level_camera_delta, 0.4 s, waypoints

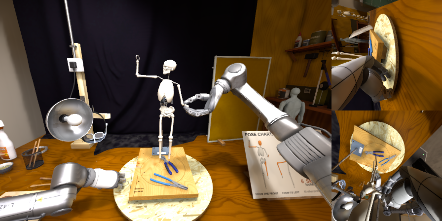R 88 126 550, -100 7 1, 6 96 -28, 3, tips 17 41 133, 24 57 133, 7 62 135, -11 66 132. L -244 493 517, -9 70 71, -100 -6 -7, 30, tips 15 -28 134, 25 -74 135, 6 -74 135, -11 -75 131. Base. Head 0 15. Camera 542, 0 26 97, 100 0 0

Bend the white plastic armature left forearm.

R500500502501500500497t502526489i500498499m500493497r500491496 L499511500498500502506t500501500i504488502r500500500 B500500500
